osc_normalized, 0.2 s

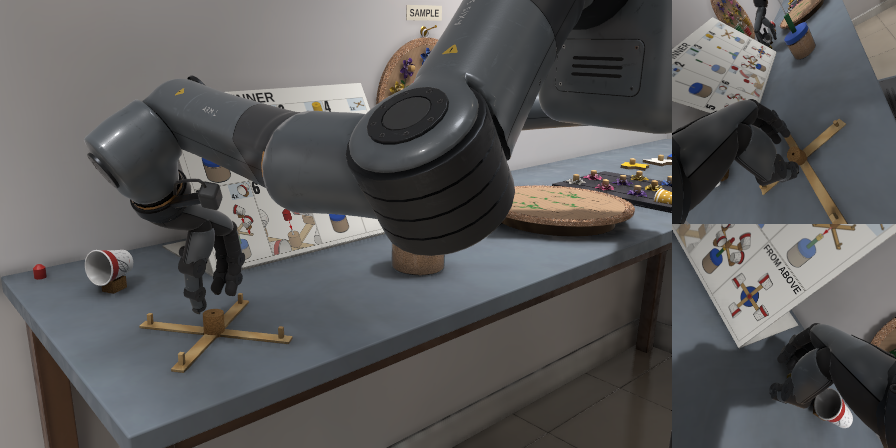R 581 -127 42, 0 -3 -100, 85 52 -2, 33, tips 17 22 123, 26 72 124, 6 71 124, -13 40 67. L 341 442 57, 1 0 -100, -57 82 -1, 40, tips 16 -19 123, 26 -75 125, 6 -75 124, -13 -40 67. Base. Camera -357 727 360, 80 -54 -28, -56 -83 -1

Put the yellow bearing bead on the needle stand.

[0.036, -0.027, 0.014, -0.044, -0.020, 0.408, 0.27, 0.000, 0.000, 0.000, 0.000, 0.000, 0.000, 0.000, 0.000, 0.000, 0.000, 0.000, 0.000, 0.000, 0.000, 0.000, 0.000, 0.000, 0.000, 0.16, 0.000, 0.000, 0.000, 0.000, 0.000, 0.000, 0.000, 0.000, 0.000, 0.000, 0.000, 0.000, 0.000, 0.000, 0.000]
